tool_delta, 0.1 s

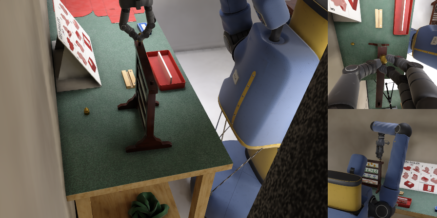R -47 657 1112, 9 100 2, 97 -10 22, 0, tips 0 -13 175, 15 17 178, -15 0 174. Base. Camera 1010, 4 67 74, 100 -6 0

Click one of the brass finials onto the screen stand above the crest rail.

R500498505499500500500t500511494i500481492m500496498 B500500500
